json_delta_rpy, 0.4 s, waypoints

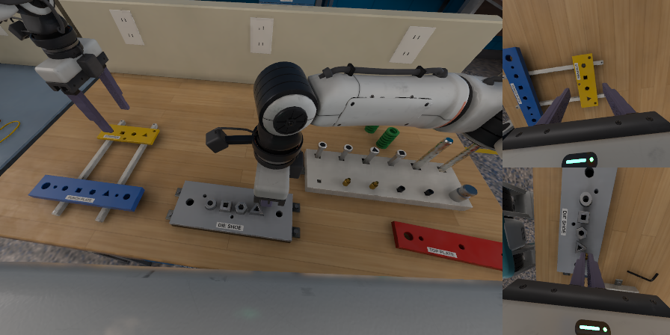R 322 -26 52, 0 0 -100, 99 -10 0, 7. L 535 388 89, 0 0 -100, 99 -10 0, 80. Camera 139 2 447, 56 2 -83, 4 -100 0

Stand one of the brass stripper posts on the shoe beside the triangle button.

{"right": {"position": {"x": 1.0, "y": -1.0, "z": -16.0}, "rotation": {"roll": -0.1, "pitch": 0.2, "yaw": -0.1}, "grip": 0.00}, "left": {"position": {"x": 1.0, "y": 0.2, "z": -1.1}, "rotation": {"roll": -0.1, "pitch": 0.1, "yaw": 0.0}}}
